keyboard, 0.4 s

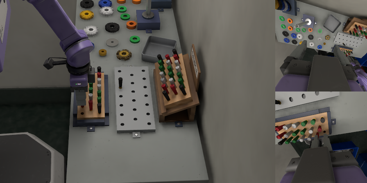R -144 1002 1006, 1 100 0, 7 0 -100, 18. L 56 744 1407, 0 100 0, 12 0 -99, 94. Base. Camera 1082, 2 69 72, 100 -3 0

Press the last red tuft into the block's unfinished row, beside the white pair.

R> f1
